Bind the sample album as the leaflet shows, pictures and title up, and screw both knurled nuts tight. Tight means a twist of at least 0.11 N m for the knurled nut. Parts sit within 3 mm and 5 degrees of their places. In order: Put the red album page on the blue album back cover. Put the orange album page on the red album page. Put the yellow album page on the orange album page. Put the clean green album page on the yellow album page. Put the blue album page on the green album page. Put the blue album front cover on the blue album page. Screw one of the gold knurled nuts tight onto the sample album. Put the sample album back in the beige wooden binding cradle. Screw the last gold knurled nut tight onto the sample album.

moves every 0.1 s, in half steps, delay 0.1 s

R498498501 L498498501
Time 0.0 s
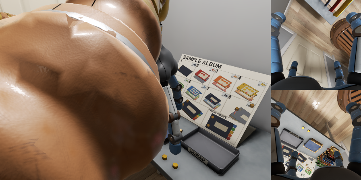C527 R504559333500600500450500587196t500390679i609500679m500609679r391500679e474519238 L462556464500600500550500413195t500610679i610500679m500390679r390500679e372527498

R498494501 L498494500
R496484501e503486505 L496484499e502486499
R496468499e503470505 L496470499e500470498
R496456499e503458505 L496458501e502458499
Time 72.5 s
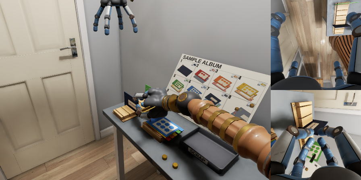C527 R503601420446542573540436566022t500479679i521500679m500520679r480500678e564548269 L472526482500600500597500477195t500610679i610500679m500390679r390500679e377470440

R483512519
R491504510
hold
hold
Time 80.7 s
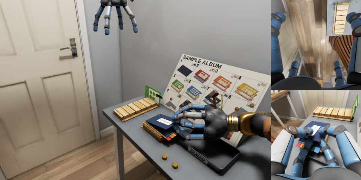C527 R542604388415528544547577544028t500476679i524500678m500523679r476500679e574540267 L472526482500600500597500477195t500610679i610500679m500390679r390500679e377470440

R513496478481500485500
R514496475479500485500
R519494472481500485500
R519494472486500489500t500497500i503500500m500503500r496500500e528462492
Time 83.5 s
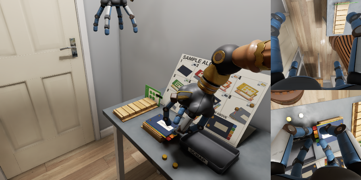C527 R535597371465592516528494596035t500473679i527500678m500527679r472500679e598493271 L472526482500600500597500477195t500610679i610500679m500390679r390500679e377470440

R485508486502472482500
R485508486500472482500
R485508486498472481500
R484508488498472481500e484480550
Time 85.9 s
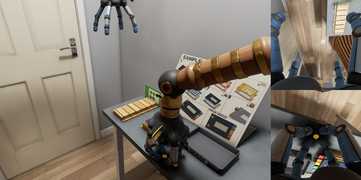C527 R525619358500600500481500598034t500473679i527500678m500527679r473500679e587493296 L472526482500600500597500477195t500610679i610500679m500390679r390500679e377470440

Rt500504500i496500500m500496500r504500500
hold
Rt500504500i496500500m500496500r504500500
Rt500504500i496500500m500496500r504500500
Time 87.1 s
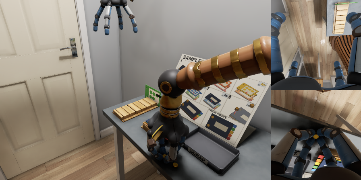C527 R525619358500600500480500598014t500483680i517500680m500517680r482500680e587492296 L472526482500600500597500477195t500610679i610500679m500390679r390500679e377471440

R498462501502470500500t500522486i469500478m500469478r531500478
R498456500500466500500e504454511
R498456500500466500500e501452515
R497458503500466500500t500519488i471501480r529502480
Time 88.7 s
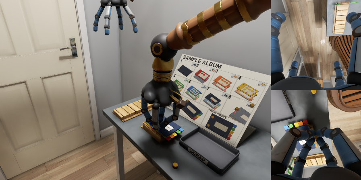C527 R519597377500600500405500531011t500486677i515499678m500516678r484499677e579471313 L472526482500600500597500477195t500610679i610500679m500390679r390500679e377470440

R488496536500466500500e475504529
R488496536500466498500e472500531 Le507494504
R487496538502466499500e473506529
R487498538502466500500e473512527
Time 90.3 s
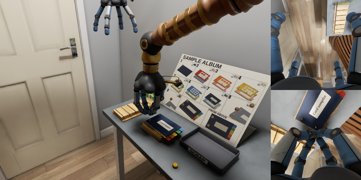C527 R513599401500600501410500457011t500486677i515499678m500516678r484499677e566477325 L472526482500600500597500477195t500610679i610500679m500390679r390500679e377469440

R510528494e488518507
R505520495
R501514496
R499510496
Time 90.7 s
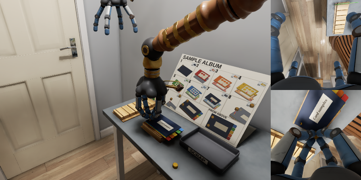C527 R515605400500600500410500457011t500486677i515499678m500516678r485500677e565480326 L472526482500600500597500477195t500610679i610500679m500390679r390500679e377469440

R501504496
R501504496
R500504498i471504479r529503480
R499504498
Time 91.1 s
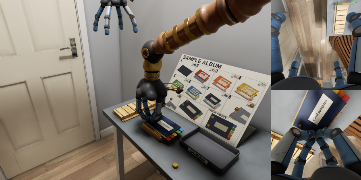C527 R515606400500600500410500457011t500486677i515499678m500516678r485500677e565481326 L472526482500600500597500477195t500610679i610500679m500390679r390500679e377469440

R499502498
hold
hold
R501498496500540500500t500516490i473503482m500471480r526503483e495504503
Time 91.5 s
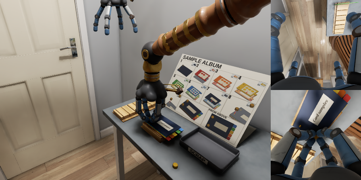C527 R515607400500600500410500457011t500486677i515500678m500516678r485500677e564482326 L472526482500600500597500477195t500610679i610500679m500390679r390500679e377469440

R501498496500580500500t500512493i479503486m500476484r520503487
R499498498500594500500t500509495i482503489m500480487r517503490e495506503
R499498498500594498500t500507496i485503491m500483489r514502492
R499498498500594498500t500507497i486502492m500484491r513502493e495506503
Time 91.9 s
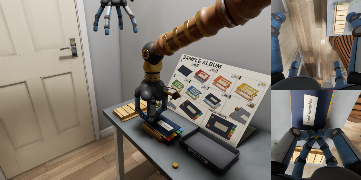C527 R515607400500600499401500514011t500485678i516500678m500516678r484501678e564482326 L472526482500600500597500477195t500610679i610500679m500390679r390500679e377469440

R499498496500594500500t500506497i488502493m500485492r511502494
R501498496500594500500t500506497m500486492e498508500
R501498496502594500500i489502494
R500498498502592499500t500505497m499486492r510501494e498508500
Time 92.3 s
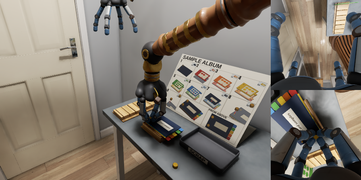C527 R515607400500600499435501576012t500485678i516500678m500516678r484501678e565483325 L472526482500600500597500477195t500610679i610500679m500390679r390500679e377469440

R499498496500594500500e495506505
R501498496500594500500m499487493r510501495
R500498498500594500500i489502494e502530492
R499498498500594500500e511574470
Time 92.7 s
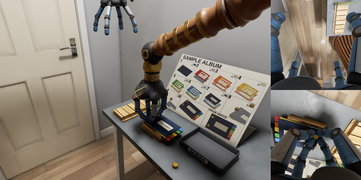C527 R515607400500600499502501600012t500485678i516500678m500516678r483501678e566486324 L472526482500600500597500477195t500610679i610500679m500390679r390500679e377469440

R501500496500594498500e509596461
R501500494500594498500
R501498496502594499500e498532489
R500500498502594499500
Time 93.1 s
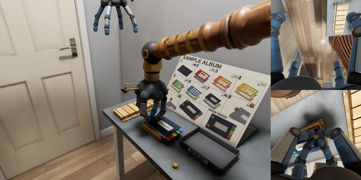C527 R514607400500600499561501579012t500484678i517500678m500516678r484501678e567498318 L472526482500600500597500477195t500610679i610500679m500390679r390500679e377469440

R500500498500594498500e495520495
R501498496500594500500
R501498496502594500500e495520495
R501498496500594498500i489502494r509500495
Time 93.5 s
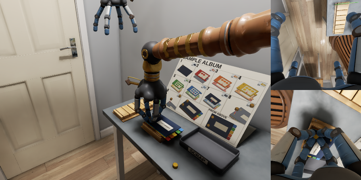C527 R515607400500600499600500509012t500484678i517500678m500516678r484501678e568504316 L472526482500600500597500477195t500610679i610500679m500390679r390500679e377469440

R501498496500594498500e492522498
R499500496500590498500
R499498498500556498500
R500498498500520500500
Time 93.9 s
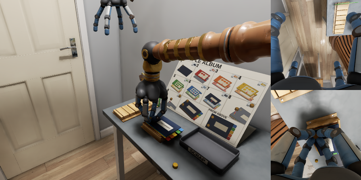C527 R515607400500600499583499444012t500484678i516501678m500515678r484500678e567509314 L472526482500600500597500477195t500610679i610500679m500390679r390500679e377469440

Ri489501494m499489494e497494505
hold
hold
R499498496500496500500t500505497i492500496m499491495r508501496
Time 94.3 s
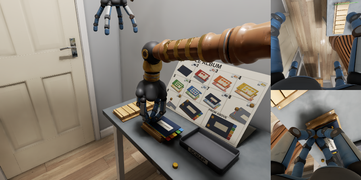C527 R515607400500600499581499441012t500484678i516501678m500515678r484500678e567508314 L472526482500600500597500477195t500610679i610500679m500390679r390500679e377469440

R499498496502488500500t500502499i497500498m500497498r503500498
R501498496502454500500t500499500i501500500m500501500r499500500
R500498498500420500500t500499500i501500500m500501500r499500500e497480514
R499498498500406500500t500498500i502500500m500502500r498501500
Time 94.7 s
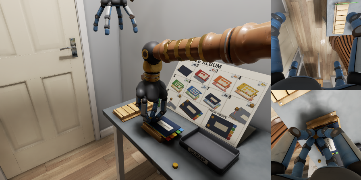C527 R515607400500600500590500456014t500483679i517501678m500516678r483499678e567508314 L472526482500600500597500477195t500610679i610500679m500390679r390500679e377469440

R499498498500404500500t500498500i502500500m501502500r498501500e496478516
R499498498500406500500t500497500i504500500m501503500r496500500e496474518
R500498498500406500500t500497500r497500500e495466519
R501498496500408500500m500503500
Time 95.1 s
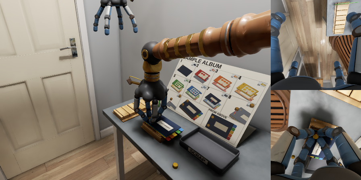C527 R515607400501600500594500535021t500479679i520501678m500519678r479500678e568499318 L472526482500600500597500477195t500610679i610500679m500390679r390500679e377469440

R500498498500408500500r498500500e495480511
R499498498498408501500t500499500i501499501m500502501
R499498498498408501500r499500501e491486514
R499498498500410500500
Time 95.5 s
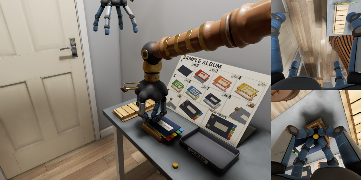C527 R515607400500600499547501588025t500478679i522500679m500522679r477500678e567495320 L472526482500600500597500477195t500610679i610500679m500390679r390500679e377469440

R500496498500410500500m500501500e493488511
R499498496500408500500
R499498498500408500500e494490509
R500498498500408502500
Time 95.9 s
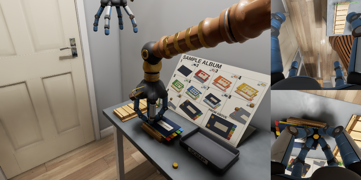C527 R514607400501600500478500598026t500477679i523500679m500523679r477500679e567492321 L472526482500600500597500477195t500610679i610500679m500390679r390500679e377469440

R500498498500408502500e494490509
R501498496500408500500
R499498496500408500500e491492510
R499498496500410500500
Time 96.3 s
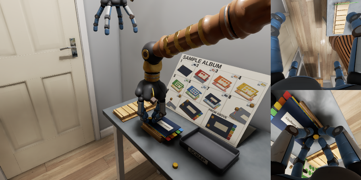C527 R515607400500600500420500559026t500477679i523500679m500523679r477500679e567490322 L472526482500600500597500477195t500610679i610500679m500390679r390500679e377469440

R500498498500410500500e492494508
R500498498500408500500
R499498498500408500500e492496508
R499498496500408500500
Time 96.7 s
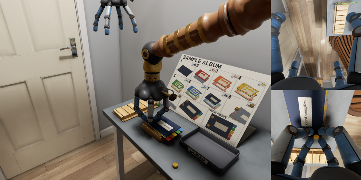C527 R515607400500600499400500493026t500477679i523500679m500523679r477500679e566488323 L472526482500600500597500477195t500610679i610500679m500390679r390500679e377469440

R499498498500408500500e495494505
R499498498500408500500
R500498498500408500500e495494505
R501498496500410500500
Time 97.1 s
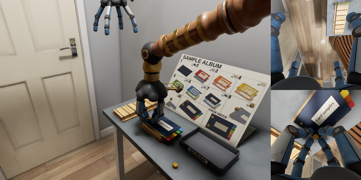C527 R514607400501600499430500429026t500477679i523500679m500523679r477500679e566486324 L472526482500600500597500477195t500610679i610500679m500390679r390500679e377469440

R500498498500410500500e495496505
R499498498500408502500
R499496498500408502500e495496505
R501498496500408500500
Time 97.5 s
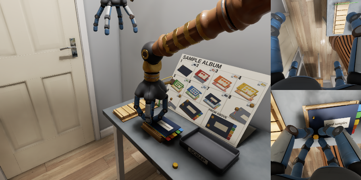C527 R515607400500600499484499401026t500477679i523500679m500523679r477500679e565486324 L472526482500600500597500477195t500610679i610500679m500390679r390500679e377469440

R500498498500414500500t500502500i497500500m500497500r504500500e495500503
R499500496500446500500t500505500i494500500m500495500r506500500
R500498498500484500500
R501498496500534500500t500505500i494500499m500495500r506500499e498506500
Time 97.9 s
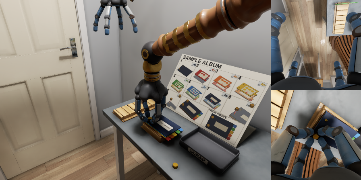C527 R514607400501600499543499409020t500480679i519500679m500520679r481500679e565485325 L472526482500600500597500477195t500610679i610500679m500390679r390500679e377469440

R501498496502574500500t500505500i494500499m500495500r506500499
R499500498502592500500t500499500i499500499m500495500r501500499e506556481
R499500498500596500500t500502499i497501498m500497498r504499498e509600461
R499500496500596500500t500505497i492501496m499493496r508499496e502612455
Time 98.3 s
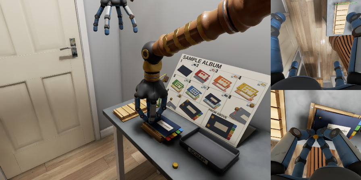C527 R514607400500600499488499401015t500482679i517499680m501517680r483501680e567495320 L472526482500600500597500477195t500610679i610500679m500390679r390500679e377469440

R501500496500596498500t500509496i488501494m499490494r512499494
R500500498500596498500t500509495i487501493m499488493r513499493
R499500498500596498500i489500494r514499492
R499498498500596498500
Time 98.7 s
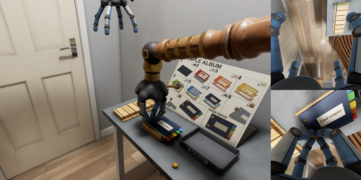C527 R515607400500600499424499435013t500484679i515500679m501516679r483500679e567508314 L472526482500600500597500477195t500610679i610500679m500390679r390500679e377469440

R499498496500596498500m498489494r513499493e491526494
R501498496500596498500
R500498498500596500500
R500498498500598500500e489526493
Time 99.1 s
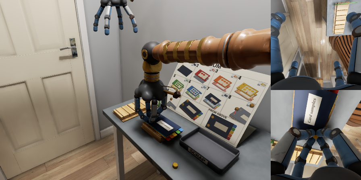C527 R515607400500600499400500504013t500484679i515499679m501516679r484501679e566514312 L472526482500600500597500477195t500610679i610500679m500390679r390500679e377469440

R501500496500598498500
R499500496500596498500
R501498496500596498500e485528492
R500498498500598498500
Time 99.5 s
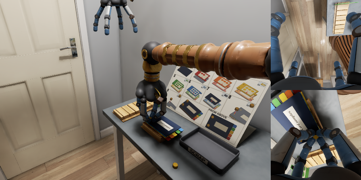C527 R514608400500600499430501571013t500484678i515500679m501516679r484501679e564521309 L472526482500600500597500477195t500610679i610500679m500390679r390500679e377469440

R500500498500598500500e483530494
R499500496502596500500
R499498496502596499500
R501498496500600498500e477530495
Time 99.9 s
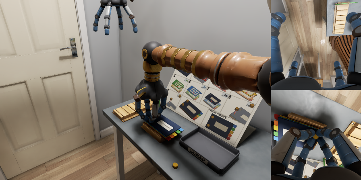C527 R515607400500600500497500600013t500484678i515500679m501516679r484501679e560529306 L472526482500600500597500477195t500610679i610500679m500390679r390500679e377469440

R500500498500600500500m497488493r513498493
R500500498500594498500e480522497
R499500496500586498500e485512501
R499498496500586498500
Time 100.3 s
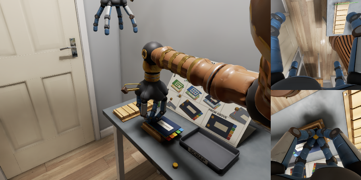C527 R515608400500600499559500580013t500484679i516499679m501516678r484500679e557533304 L472526482500600500597500477195t500610679i610500679m500390679r390500679e377469440

R499498498502592500500e477526495
R499500498502598500500
R499498496500602498500
R499498496500602498500e468528497
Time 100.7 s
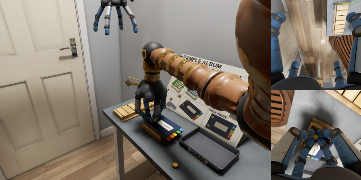C527 R515608400500600499599500512013t500483679i515499679m500516678r484500679e550541302 L472526482500600500597500477195t500610679i610500679m500390679r390500679e377469440

R499500498500600498500
R499500498500594498500e469524499
R499498496500558498500
hold
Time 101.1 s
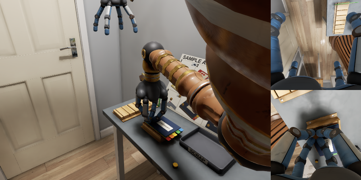C527 R515608400500600499583500444013t500483679i515499679m500516678r484500679e545546300 L472526482500600500597500477195t500610679i610500679m500390679r390500679e377469440

R499498498500502500500
hold
Rt500506497i491500496m498492496r510499495
R499498498502496499500t500502499i497500499m499497499r503500499
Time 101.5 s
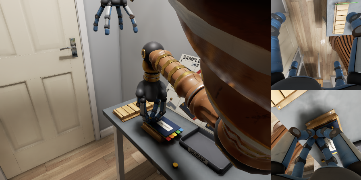C527 R515608400500600499581499441013t500483679i515499679m500516678r484500679e545546300 L472526482500600500597500477195t500610679i610500679m500390679r390500679e377469440

R500498498502486500500t500499500i501500500m500501500r499500500
R501500496500452500500t500499500r499500500
R499500496500416500500t500498499i502500499m500502499r499500499e525470514
R499500498500402500500t500498500i502499500m500502500r498501500
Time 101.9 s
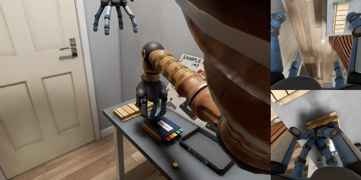C527 R515608400500600500590500456016t500482679i517500679m500517679r482499679e546545300 L472526482500600500597500477195t500610679i610500679m500390679r390500679e377469440

R500498498500400502500t500495500i505499500m500505500r494501500e531462517
R500498498500400502500i505500500r494501500
R503498497500400500500i505500500r495500500
R501498496500400500500i502500500r498500500e525462518
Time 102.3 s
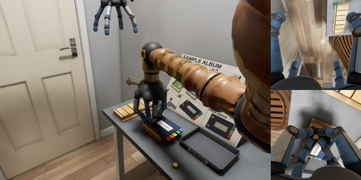C527 R514608400501600500592499540025t500477679i522500679m500522678r478500678e555537303 L472526482500600500597500477195t500610679i610500679m500390679r390500679e377469440

R500498498498400501500
R500498498498400501500e520460521
R499496498500400502500
R499496498500400502500e517464516
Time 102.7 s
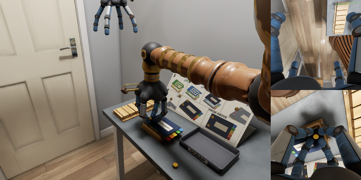C527 R515608400501600500537500593026t500477679i523499679m500522678r477500679e560528306 L472526482500600500597500477195t500610679i610500679m500390679r390500679e377469440

R499498498500402502500
R500498498500404502500e512466517
R501498496500404500500
R501498496500404500500
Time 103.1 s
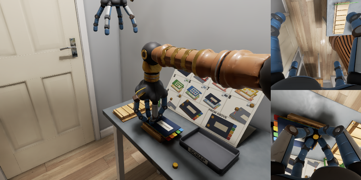C527 R515608400500600500463500593026t500477679i523499679m500523678r477500679e564521309 L472526482500600500597500477195t500610679i610500679m500390679r390500679e377469440

R499498498500404502500e506466518
R499498498500404500500
R500498498500404500500
R499498498500404502500e502472517
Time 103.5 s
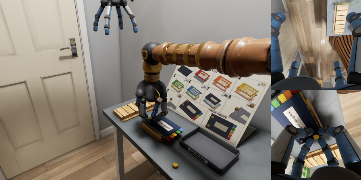C527 R514608400501600500410501543026t500477678i523500679m500523678r477500679e566514311 L472526482500600500597500477195t500610679i610500679m500390679r390500679e377469440

R501498496500406500500
R501498496500406500500
R499498498500404500500e500474516
R499498498500404500500
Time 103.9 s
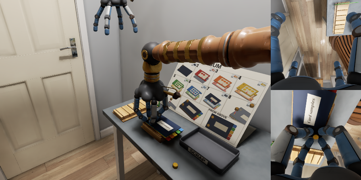C527 R515608400500600500404500471026t500477678i523500679m500523678r477500679e567508314 L472526482500600500597500477195t500610679i610500679m500390679r390500679e377469440

R500498498500404500500
R501498496500404502500e496480516
R501498496500404502500
R499498498500406500500e495468519
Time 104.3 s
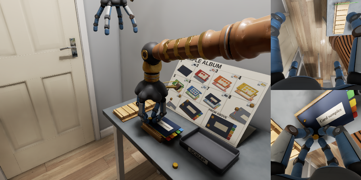C527 R515608400500600500450500413026t500477678i523500679m500523678r477500679e568503316 L472526482500600500597500477195t500610679i610500679m500390679r390500679e377469440

R499498498500408500500e494452527
R499498498500408500500e491448529
R500496498500408500500e494464517
R500498498500428502500t500504500i496500500m500496500
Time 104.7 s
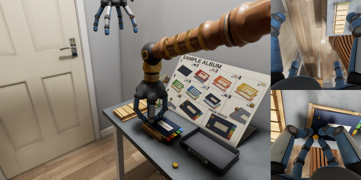C527 R514608400501600500520499402026t500477678i523500679m500523678r477500679e567493321 L472526482500600500597500477195t500610679i610500679m500390679r390500679e377469440

R501498496500464502500
R501498496500510500500t500504500i495500500m500496500e497524495
R500498498500558500500t500504500i495500500m500495500e500566475
R499500498500586500500t500504500i495500500
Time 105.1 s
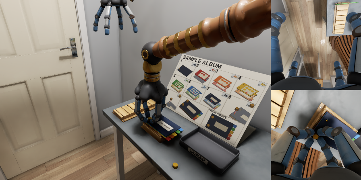C527 R515607400500600499532499405018t500481679i519500679m500519679r477500679e567499318 L472526482500600500597500477195t500610679i610500679m500390679r390500679e377469440

R499500496500594498500t500504500i495500500m499500500
R499500498500594498500t500501499i497501498m500497498r503500499
R499500496502592499500t500504497i493502495m500492495r507500496
R497500495502592499500t500507495i490502493m500487493r511500494
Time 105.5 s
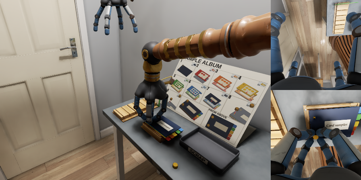C527 R515608400500600499462499407015t500484679i515499679m501518679r478500678e567506315 L472526482500600500597500477195t500610679i610500679m500390679r390500679e377469440

R497498497500594500500m499488494e488526497
R499498498500596500500i493501497m498489495r507500497
R499498498500598500500
R499498498500598500500e489526493
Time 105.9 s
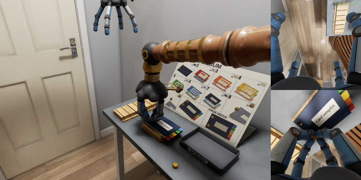C527 R515608400500600499415500448012t500485678i513499677m501516678r481500676e567511313 L472526482500600500597500477195t500610679i610500679m500390679r390500679e377469440

R500498498500596498500i493501496m497490494
R500498498500596498500
R499498498500596498500e487528495
R500498498500598498500
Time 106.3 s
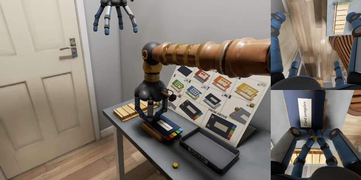C527 R514608400500600499405500530012t500485678i513499677m501516678r480500677e564519310 L472526482500600500597500477195t500610679i610500679m500390679r390500679e377469440

R500498498500598498500
R502500499500596498500i494501497m497490495r508499496e483528492
R502500499502596499500
R500498498502598499500e481530492
